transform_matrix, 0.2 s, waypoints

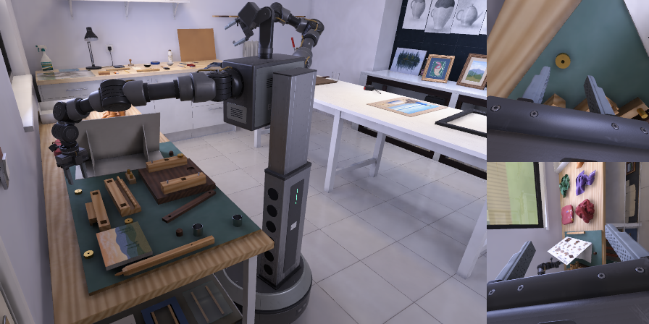R 550 -282 591, 60 62 -50, -1 -63 -78, 110. L 441 727 81, 0 -3 -100, 24 -97 2, 54. Base. Camera -873 1105 736, 62 -66 -43, -72 -69 1
right matrix: 0.798 -0.007 0.603 0.550 -0.474 -0.627 0.619 -0.282 0.373 -0.779 -0.503 0.591; gripper: 0.110
left matrix: 0.972 0.237 -0.003 0.441 0.237 -0.971 -0.025 0.727 -0.009 0.024 -1.000 0.081; gripper: 0.054
base: 0.000 0.000 0.000

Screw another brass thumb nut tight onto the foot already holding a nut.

right matrix: 0.794 -0.013 0.608 0.550 -0.480 -0.628 0.613 -0.282 0.374 -0.778 -0.504 0.590
left matrix: 0.965 0.262 0.003 0.445 0.262 -0.965 -0.001 0.736 0.003 0.002 -1.000 0.045
base: 0.000 0.000 -0.001
